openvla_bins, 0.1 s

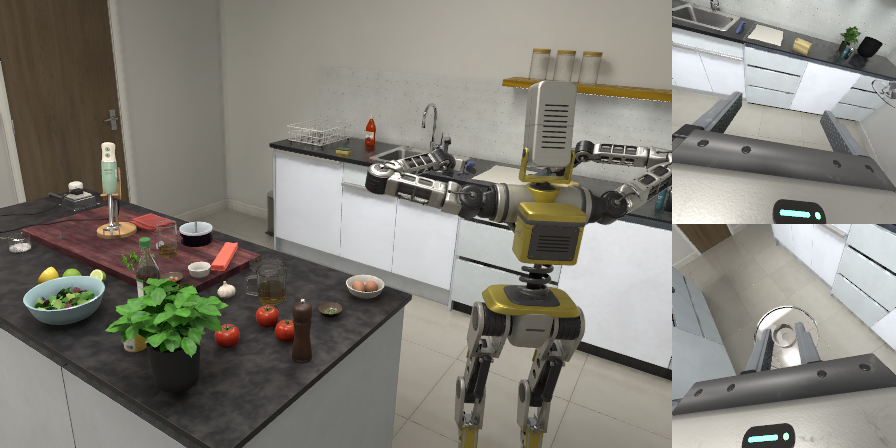R 786 -187 2055, -43 33 84, 85 -16 50, 31. L 484 -218 2090, 55 7 83, 80 24 -55, 110. Base. Camera 831, 3 -93 -36

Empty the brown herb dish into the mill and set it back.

128 128 128 128 127 128 49 128 128 128 128 128 128 255 153 129 140
